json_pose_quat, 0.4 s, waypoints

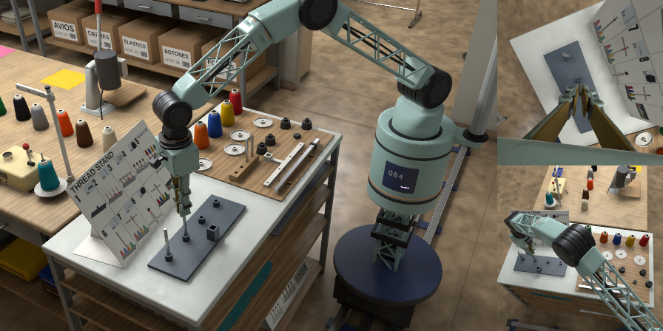R 841 -495 149, -1 0 -100, -47 -88 0, 8. Camera 1784 256 1155, -71 -40 -58, -48 88 0
{"arm": {"position": [0.841, -0.495, 0.149], "rotation": [0.000, -0.970, 0.244, 0.004], "gripper": 0.008}}

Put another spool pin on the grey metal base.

{"arm": {"position": [0.841, -0.495, 0.144], "rotation": [0.000, -0.970, 0.244, 0.003], "gripper": 0.000}}
